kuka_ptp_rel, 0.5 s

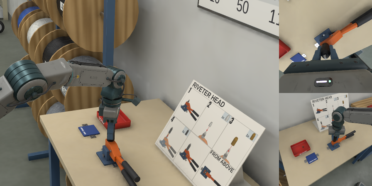R joints 25 51 35 64 -28 72 -125, 698 -83 953, 0 0 -100, -73 -68 0, 27. Torso joints 487. Camera -161 -1103 1703, 64 66 -40, 73 -68 6

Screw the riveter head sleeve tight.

PTP_REL {A1 -5.74, A2 -2.31, A3 -12.00, A4 0.00, A5 9.68, A6 -2.27, A7 56.87}
GRIP(0.0)
